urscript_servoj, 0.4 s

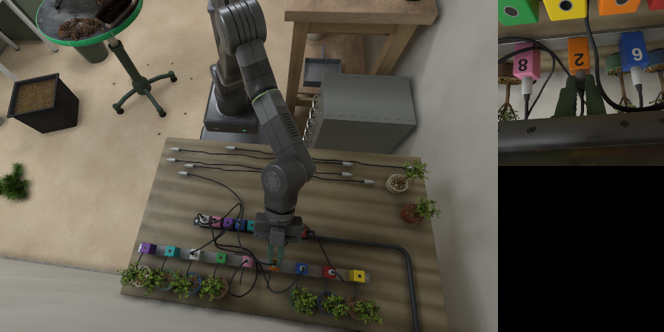R joints -30 39 68 -37 37 54, 742 237 71, 72 0 -69, 1 100 1, 10. Torso joints 255. Base. Camera 785 221 740, -40 -11 -91, -11 99 -7
servoj([-0.5175, 0.6770, 1.1951, -0.6489, 0.6377, 0.9375])
rq_move(231)
set_torso([0.255])
set_base([0.000, 0.000, 0.0000])

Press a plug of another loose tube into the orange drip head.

servoj([-0.5152, 0.6981, 1.1924, -0.6263, 0.6436, 0.9238])
rq_move(255)
set_torso([0.253])
